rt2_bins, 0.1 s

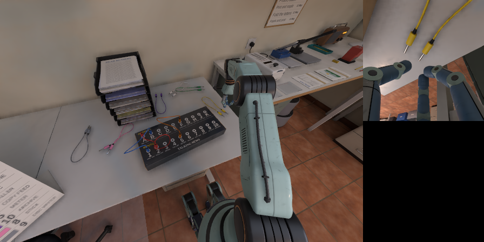R 517 -322 812, -24 -8 -97, 32 -95 0, 16, tips 0 -30 147, 8 4 147, -8 4 147. Base. Camera 54 184 1394, 58 -21 -79, -34 -94 0

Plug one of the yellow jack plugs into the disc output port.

0 133 127 114 128 128 128 228 128 128 128 128 128 128 128 128 128 128 128 128
